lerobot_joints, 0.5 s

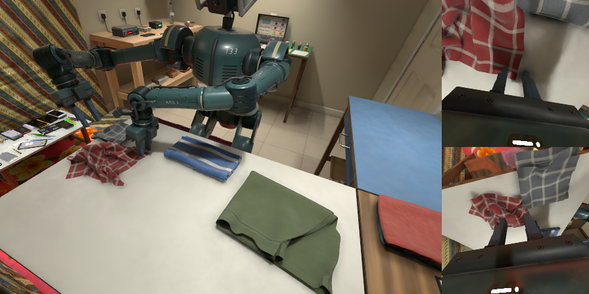R joints 69 56 -54 88 -83 98 -59, 492 -289 871, -1 37 -93, -100 -1 0, 36. L joints 90 -4 -99 74 92 -75 -12, 447 -121 774, 3 -11 -99, -100 -1 -3, 30. Torso joints 255. Base. Camera 889 336 1275, -73 -27 -62, -40 91 7
{"right_j1.pos": 69.4, "right_j2.pos": 56.1, "right_j3.pos": -53.9, "right_j4.pos": 88.4, "right_j5.pos": -82.7, "right_j6.pos": 97.6, "right_j7.pos": -59.3, "right_grip.pos": 33, "left_j1.pos": 89.9, "left_j2.pos": -4.2, "left_j3.pos": -99.3, "left_j4.pos": 73.5, "left_j5.pos": 92.3, "left_j6.pos": -74.5, "left_j7.pos": -12.2, "left_grip.pos": 28, "t1.pos": 254.6, "forward.pos": 0.0, "left.pos": 0.0, "turn_left.pos": 0.0}

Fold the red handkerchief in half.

{"right_j1.pos": 69.4, "right_j2.pos": 56.0, "right_j3.pos": -53.9, "right_j4.pos": 88.2, "right_j5.pos": -82.7, "right_j6.pos": 97.6, "right_j7.pos": -59.3, "right_grip.pos": 33, "left_j1.pos": 89.5, "left_j2.pos": -4.3, "left_j3.pos": -99.4, "left_j4.pos": 72.9, "left_j5.pos": 92.2, "left_j6.pos": -74.4, "left_j7.pos": -12.6, "left_grip.pos": 21, "t1.pos": 254.4, "forward.pos": 0.0, "left.pos": 0.0, "turn_left.pos": 0.0}
